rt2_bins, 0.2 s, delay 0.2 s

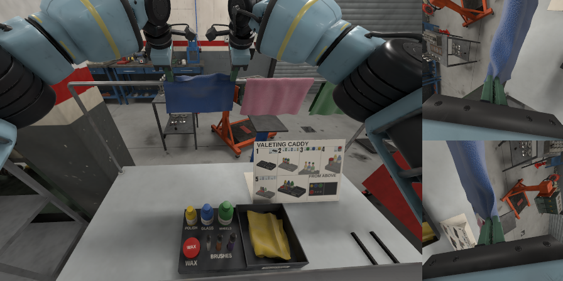R 641 -114 1322, 50 -1 -87, 87 0 50, 4. L 642 112 1323, 49 1 -87, -87 0 -49, 3. Base. Camera 99 -5 1454, 79 -4 -62, -5 -100 0

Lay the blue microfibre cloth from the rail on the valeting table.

0 128 128 128 128 128 128 244 128 128 128 127 128 128 243 128 128 128
